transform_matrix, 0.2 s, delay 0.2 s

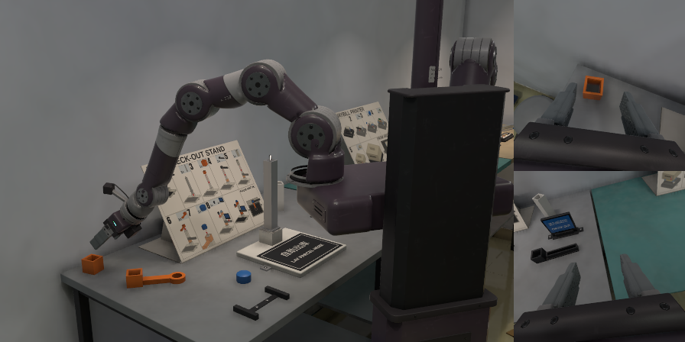R 509 -360 184, 69 44 -57, 54 -84 0, 62. L 380 664 103, 49 56 -67, 75 -66 0, 67. Base. Camera -1059 622 676, 93 -25 -27, -26 -97 -1
right matrix: 0.486 0.538 0.689 0.509 0.307 -0.843 0.441 -0.360 0.818 -0.003 -0.575 0.184; gripper: 0.062
left matrix: 0.444 0.747 0.495 0.380 0.497 -0.665 0.558 0.664 0.745 -0.002 -0.667 0.103; gripper: 0.067
base: 0.000 0.000 0.000

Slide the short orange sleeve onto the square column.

right matrix: 0.486 0.538 0.689 0.510 0.307 -0.843 0.441 -0.359 0.818 -0.003 -0.575 0.184
left matrix: 0.444 0.747 0.495 0.372 0.497 -0.665 0.557 0.669 0.745 -0.002 -0.667 0.081
